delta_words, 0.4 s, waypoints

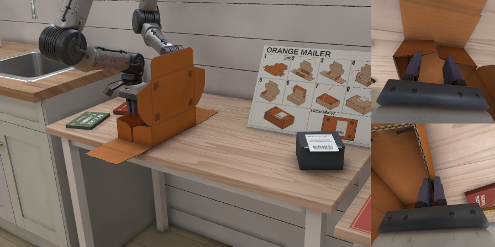R -213 536 1520, -1 100 -1, -78 -1 62, 9. L -68 535 1591, 0 100 0, 78 0 -63, 46. Base. Camera 1395, -2 36 93, 100 6 0

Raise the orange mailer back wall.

R left 16 up 27 near 39 cw 12 tipright 1 open 53 L down 7 tipaway 0 open 1 B500500500
